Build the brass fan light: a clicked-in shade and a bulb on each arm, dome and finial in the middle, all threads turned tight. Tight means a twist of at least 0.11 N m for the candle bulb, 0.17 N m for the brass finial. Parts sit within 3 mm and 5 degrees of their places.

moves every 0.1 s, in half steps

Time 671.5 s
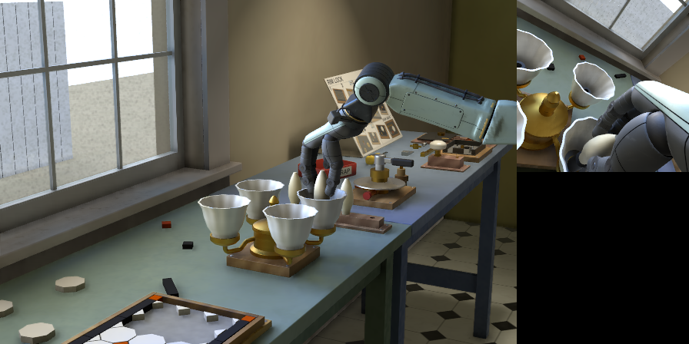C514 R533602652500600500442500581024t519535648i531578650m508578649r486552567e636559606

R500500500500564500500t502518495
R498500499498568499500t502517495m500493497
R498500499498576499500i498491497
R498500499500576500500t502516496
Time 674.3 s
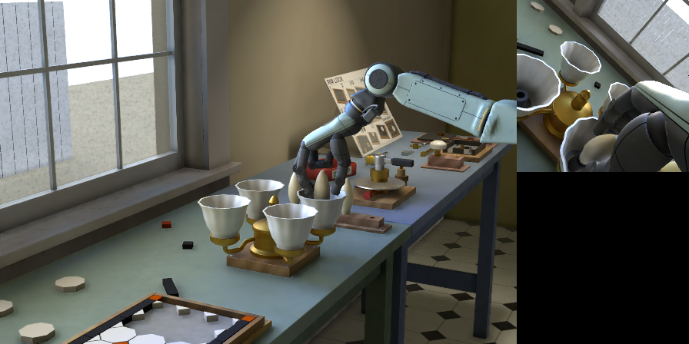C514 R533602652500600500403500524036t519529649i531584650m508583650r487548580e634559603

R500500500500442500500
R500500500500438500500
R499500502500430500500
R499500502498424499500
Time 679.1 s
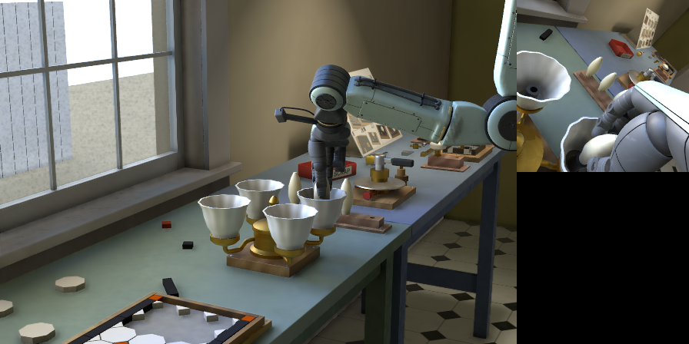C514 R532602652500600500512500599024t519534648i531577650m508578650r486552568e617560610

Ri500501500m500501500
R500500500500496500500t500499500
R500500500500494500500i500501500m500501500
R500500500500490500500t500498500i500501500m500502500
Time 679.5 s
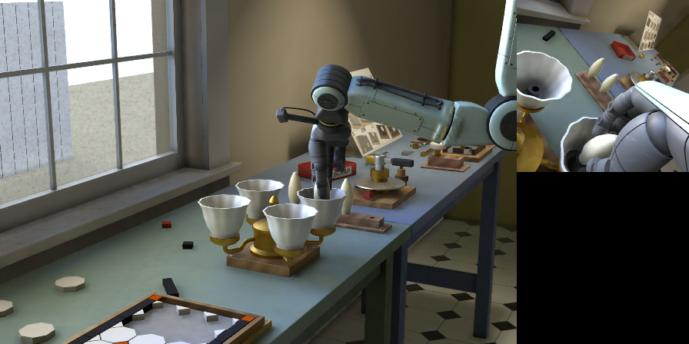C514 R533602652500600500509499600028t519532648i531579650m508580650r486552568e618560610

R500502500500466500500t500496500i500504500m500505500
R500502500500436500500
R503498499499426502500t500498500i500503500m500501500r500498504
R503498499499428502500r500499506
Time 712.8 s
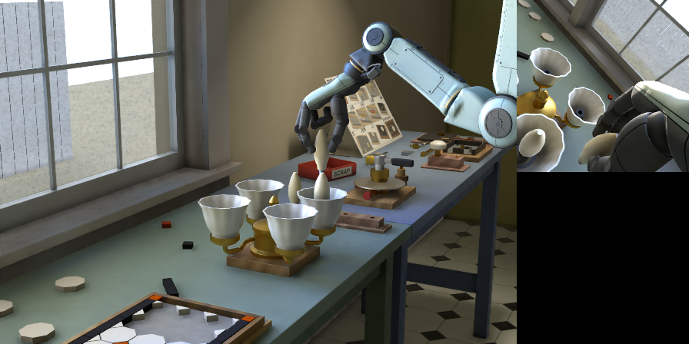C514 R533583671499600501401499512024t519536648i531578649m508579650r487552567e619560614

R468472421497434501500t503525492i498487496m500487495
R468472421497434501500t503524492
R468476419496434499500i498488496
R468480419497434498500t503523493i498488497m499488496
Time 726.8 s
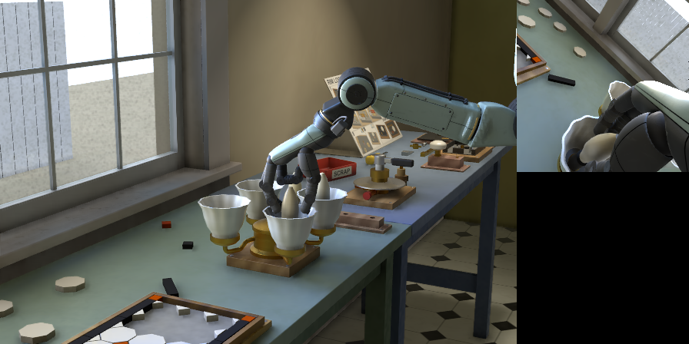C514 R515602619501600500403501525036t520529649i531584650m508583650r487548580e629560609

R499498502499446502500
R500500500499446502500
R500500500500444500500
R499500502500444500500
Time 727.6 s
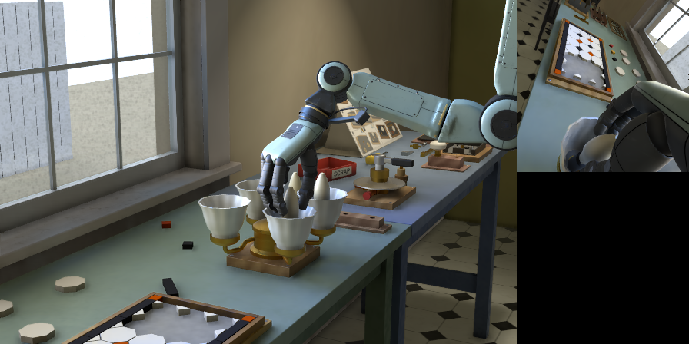C514 R515602619500600500422500437036t520529649i531584650m508583650r487548580e617560612

R499500502499418497500
R499500502499412497500
R499500502501408498500
R498500499501406498500
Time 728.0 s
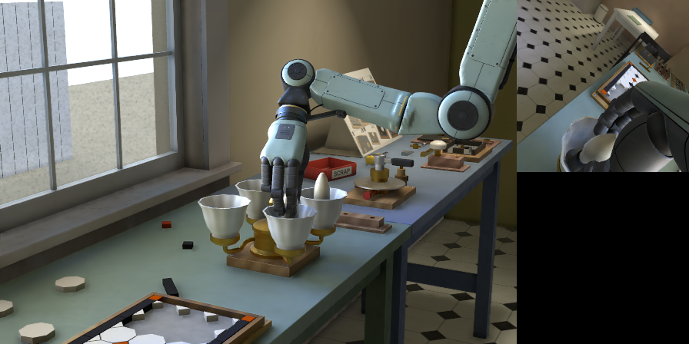C514 R515602619499600501478501402036t520529649i531584650m508583650r487548580e599557619

R498498499499420497500
R500498500499456497500
hold
hold
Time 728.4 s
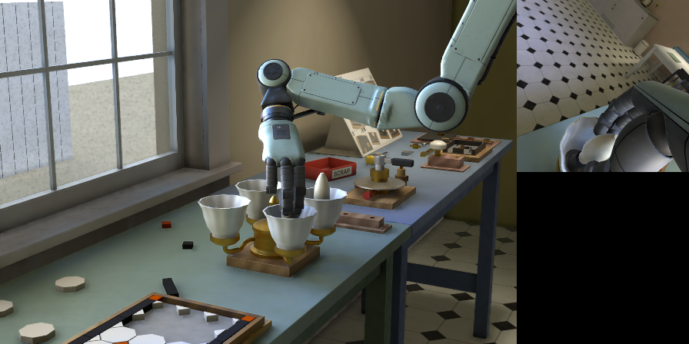C514 R514602619500600500507500400036t520529649i531584650m508583650r487548580e588553622

hold
hold
hold
R500504500
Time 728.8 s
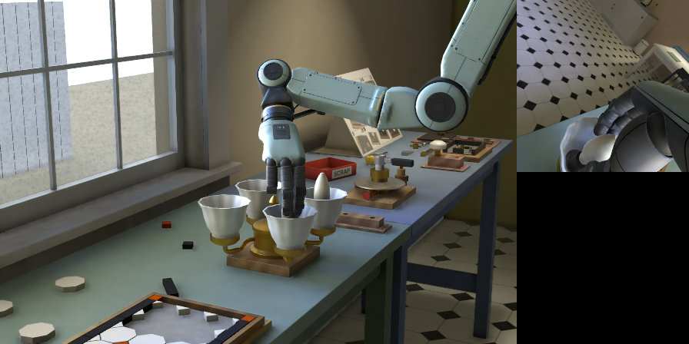C514 R514602619500600500507500400036t520529649i531584650m508583650r487548580e588553622

hold
hold
hold
R500498500t500504500i500497500m500497500
R500498500500502500500t500506500i500495500m500495500
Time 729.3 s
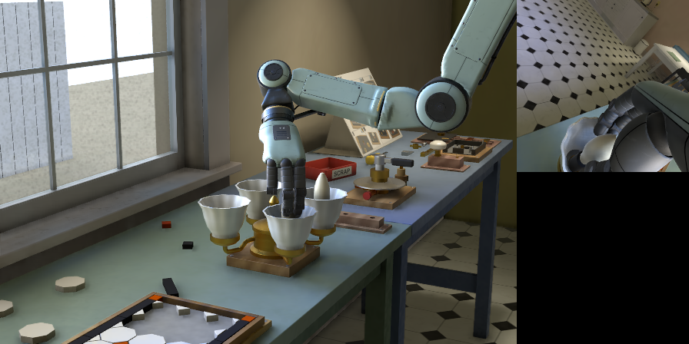C514 R515602619500600500507500400034t520529649i531583650m508583650r487548580e588553622

Ri500495500m500495500
R500500500500504500500t500501500i500498500m500499500
R500500500500510500500t501516495i499494498m499493497r500500498
R500500500500520500500t503531489i498487496m499486494r500500496
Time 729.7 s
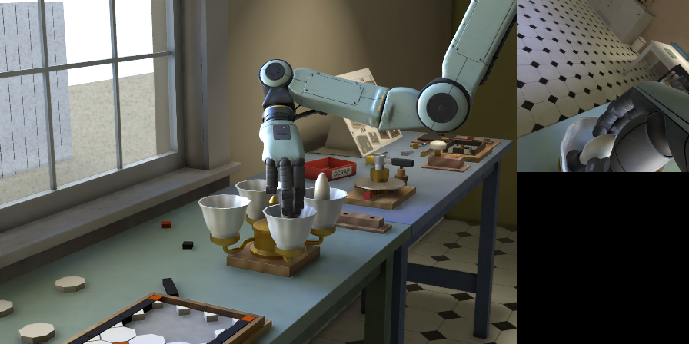C514 R515602619500600500502500400026t519534649i531579650m508580650r487548579e589554621

R500500500500552500500t504536485i498483494m499482492
R501500498500584500500t504534487r500500496
R501498498502594501500r500500497
R501500498502592501500t503531488i498484495m500483493r500500497
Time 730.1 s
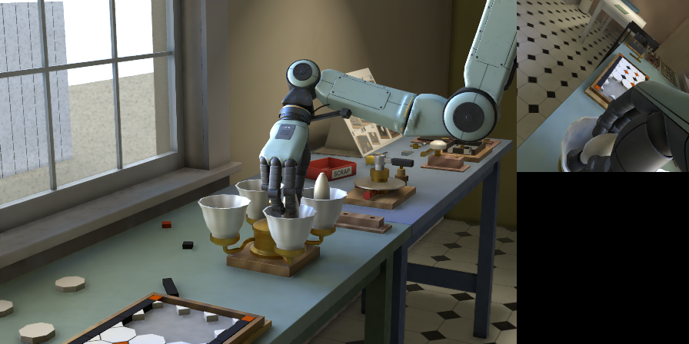C514 R515602619501600500451501413023t520536648i531578649m508579649r487548574e604558617

R501500498501586503500t503529490i498486496m500485494r500501497
R501500498501580503500t502526491i498488497m499486495r500501497
R501498498502572501500t502524492i498489497m499487495r500501497
R498500499502566501500t502522493i498490497m499488496r500501497
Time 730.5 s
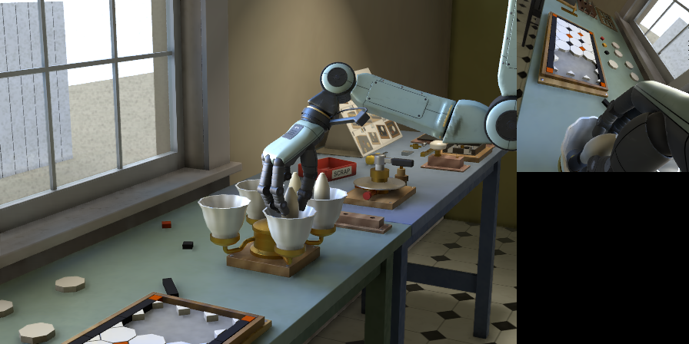C514 R515602619501600500410501457024t519536648i531578650m508579650r487550570e620560611

R498500499502562501500t502520494i498491497m500489496
R500498500502560501500t502519494r500502498
R500500500502558501500
R500500500500556500500t502521494
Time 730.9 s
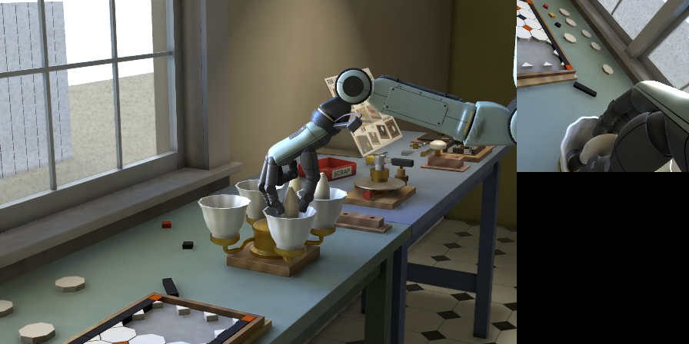C514 R515603619500600500400500502024t520535648i531578649m508579650r487552567e628560609

R500500500500554500500t502524492i498489497m499488495
R500500500502554501500
R500500500502556501500
R500500500500558500500t502525492i498488497m500487495
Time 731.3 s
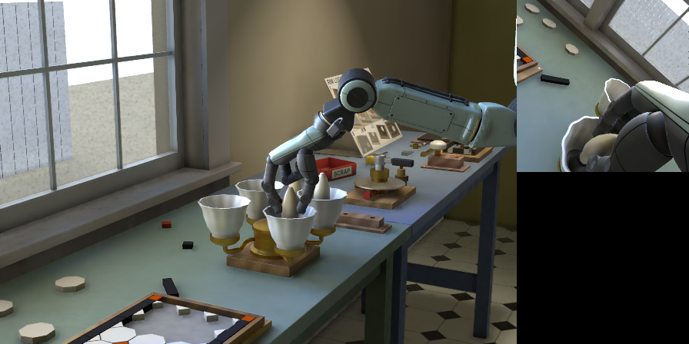C514 R515603618500600500409500542024t520535648i530578650m507579650r487552567e629560609

R499500502500558500500
R499500502500562500500
R500500500500568500500t501524492m500488495
R500500500501576498500i499489497
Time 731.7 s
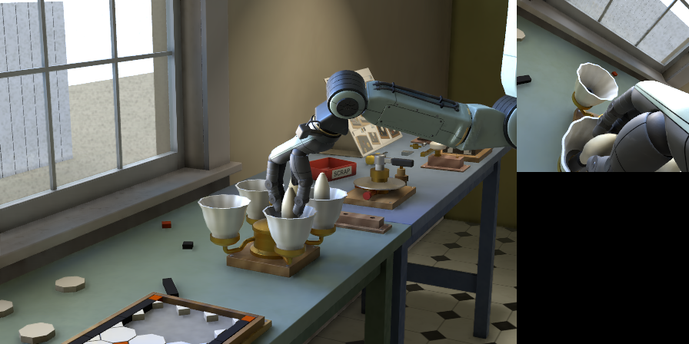C514 R515603618499600500439500579024t520535648i530578650m508579650r487552567e621560609

R500500500499582497500t501522493m500489496
R500500500498586499500
R500500500501590498500i498490497m499489496
R500500500501566498500t501521494
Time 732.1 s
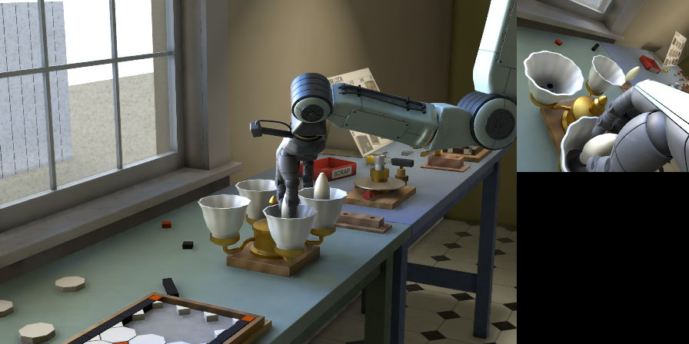C514 R514603618499600500500500600024t520535648i531578650m508579650r487552567e602558605

hold
R502498501498504499500
hold
Rt501518495i499492498m500490497
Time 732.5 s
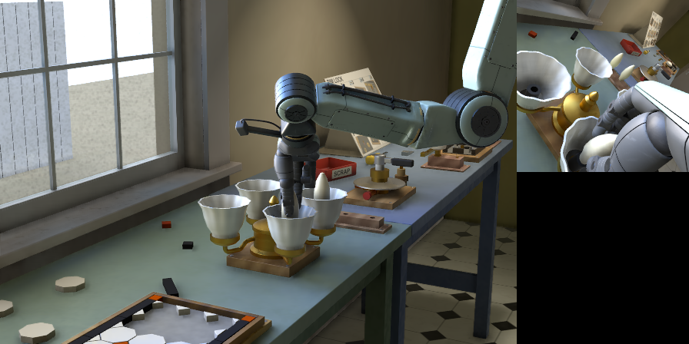C514 R514603618500600500512500599024t520535648i531578650m508579650r487552567e598557604

Rt500508498i499496499m500496499
R502500501500498500500t499500500i500501500m500501500
R502500501500496500500t500499500
Ri500501500m500501500
R501500498500494500500t500500499i500501500m500501500
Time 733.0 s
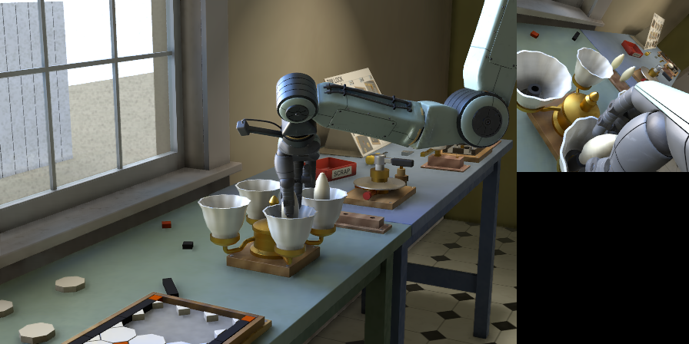C514 R514603618500600500511500599028t520533649i531579650m508580650r487552567e599557604

R500500500500488500500t499499500i500502500m500502500
R500500500500464500500t499496500i500504500m500504500
R502500501500432500500
R504500501500418500500t500497500i500501500m500501500r500499502
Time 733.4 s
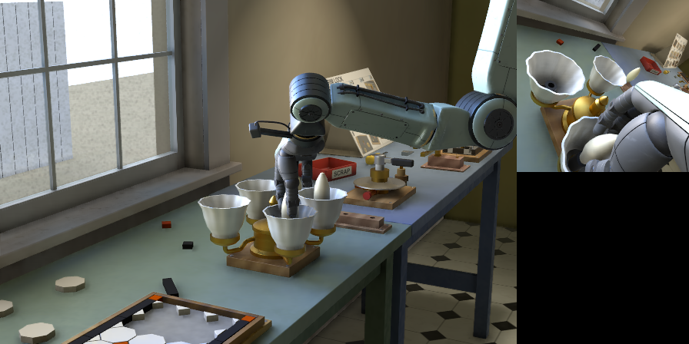C514 R514603618501600500482500598035t519529649i531583650m508584650r487552567e607559606

R503498499499418502500t500499500r500497507
R500498500499420502500r500497508
R499500502499426502500r500498508
R500500500499432502500i500501500r500500505
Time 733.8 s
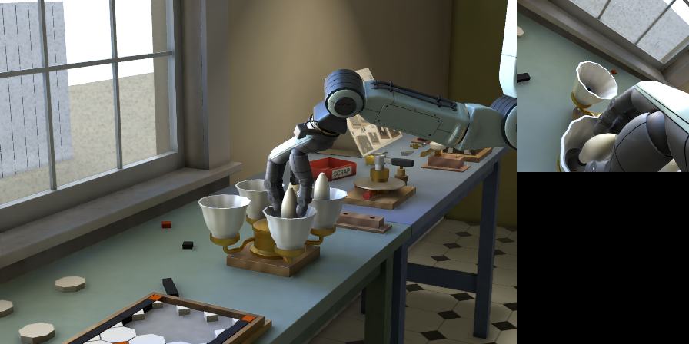C514 R515603619501600500430501571036t519528649i531583650m508583650r487548576e623560609

R500500500501438503500r500500503
R500500500501442503500r500500502
R502500501499444502500
R499498502499444502500
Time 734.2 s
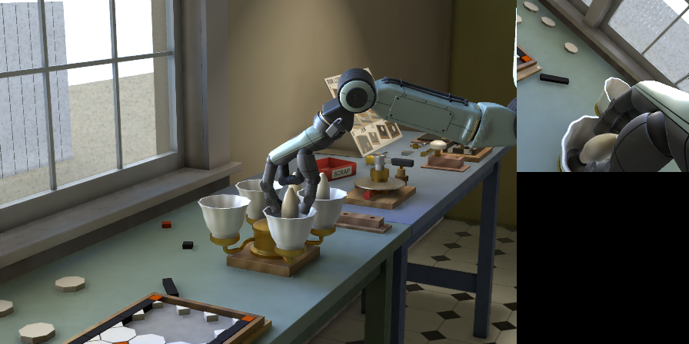C514 R515603619501600501406500533036t519528649i531584650m508583650r487548579e629560609

R499498502499444502500
R500500500500446500500
R500500500500446500500
R499500502498444499500
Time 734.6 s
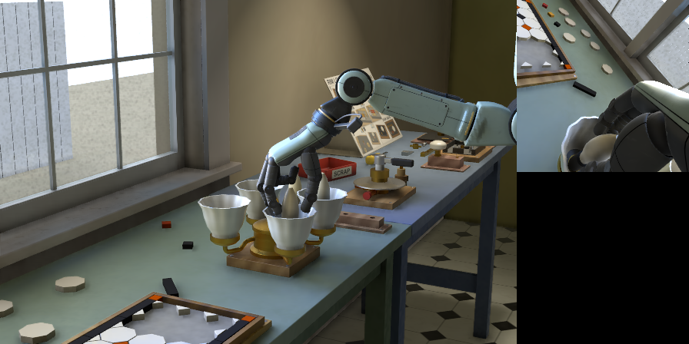C514 R515603619500600501400500492036t519528649i531584650m508583650r487548579e628560609

R499500502498440499500
R499500502500436500500
R499500502500432500500
R499500502498426499500
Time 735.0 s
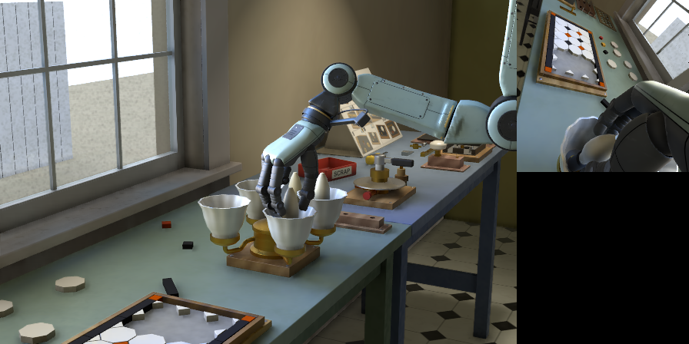C514 R515603619500600501416500446036t519528649i531584650m508583650r487548579e618560611

R499500502499420497500
R499500502501414498500
R500500500499410497500
R500500500499406497500
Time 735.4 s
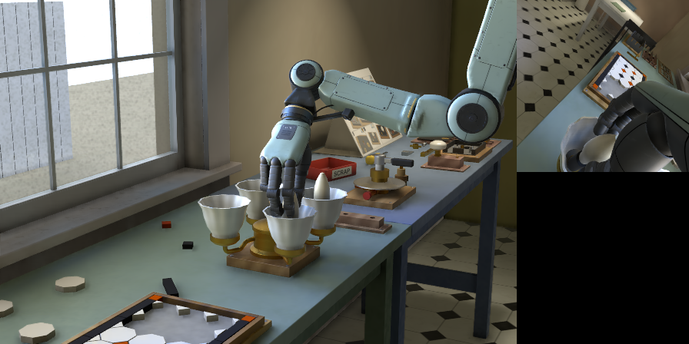C514 R515603619499600500465500406036t519528649i531584650m508583650r487548579e600557618

R498500499499410497500
R498500499499444497500
hold
R503498499501498498500
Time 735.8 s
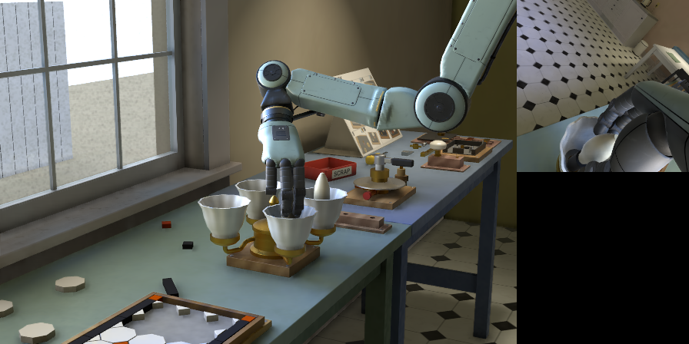C514 R514603619500600500507500400036t519528649i531584650m508583650r487548579e588553622

hold
Rt500502500i500498500m500498500
Rt500505500i500495500m500494500
R500502500500502500500i500495500
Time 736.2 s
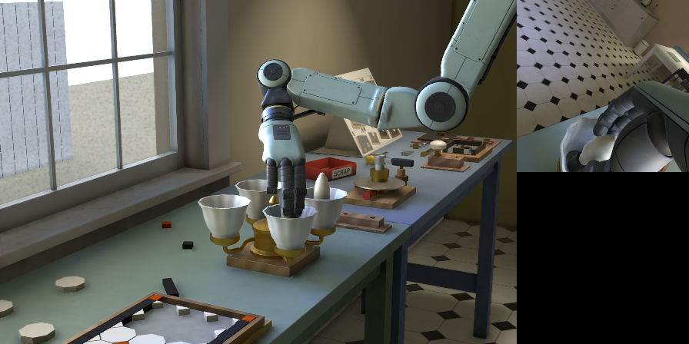C514 R514602619500600500507500400032t519531649i531582650m508581650r487548579e588553622

R502500501500504500500t500504500i500495500m500496500
R502500501500504500500t501506499m500497499
R500500500500508500500t502520494i498491497m500490495r500500497
R500500500500520500500t504532489i498485495m499484493r500500496
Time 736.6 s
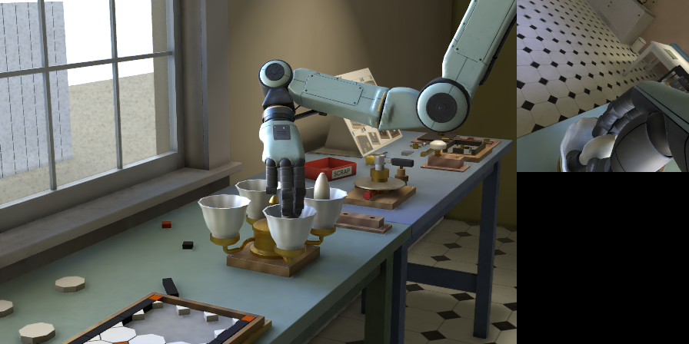C514 R515603619500600500503500400025t519534648i531578650m508578650r487548579e589553622

R500500500500554500500t503525492i498489496m499487495
R503500499502584501500t502521494i498490497m500489496r500500497
R503500499502594501500t502521493r500500497
R503500499500592500500t502523492i498489496m500488495r500500497
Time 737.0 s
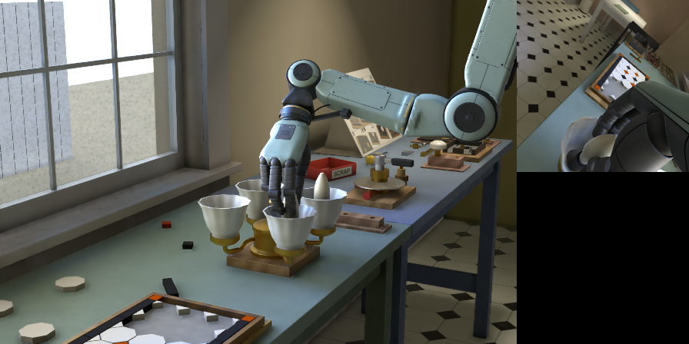C514 R515603619501600500451501413024t519535648i531578650m508578650r487548574e604558617

R503500499500586500500t503524492m499487495r500501497
R501500498502580501500t503523493r500501497
R501500498502572501500m500487495r500501497
R501500498502566501500
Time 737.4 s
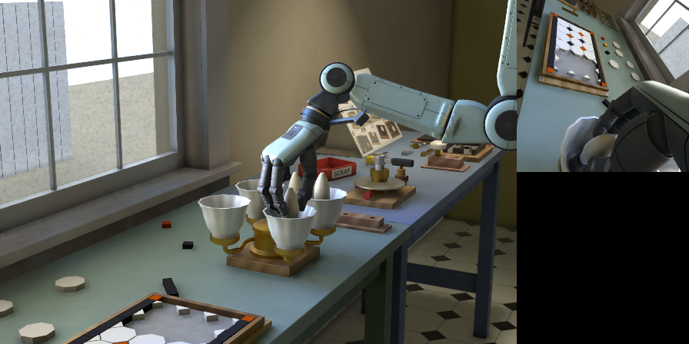C514 R515603619501600500410501457024t519535648i530578649m507578650r487550570e620560611

R500500500502564501500t502523492r500501498
R500500500502560501500
R503500499502558501500
R503500499502556501500r500501499
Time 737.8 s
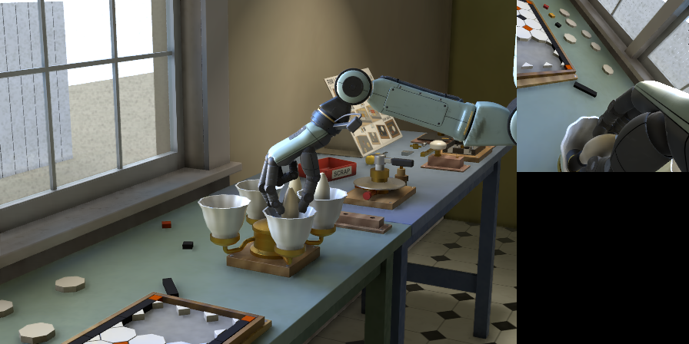C514 R515603619500600500400500502024t519535648i531578649m508578650r487551568e629560609

R500500500500554500500
R500500500500554500500
R500500500500556500500
R500500500500556500500
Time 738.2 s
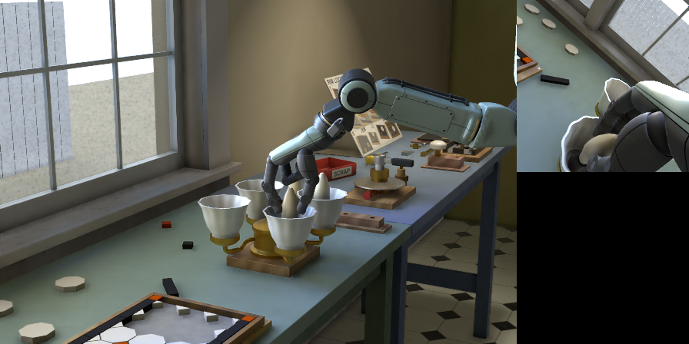C514 R515603619500600500409500542024t520535648i531578649m508578650r487551567e629560609

R500500500501558498500
R500500500501564498500
R500500500500568500500t502524492i498488497m500486494
R500500500500574500500
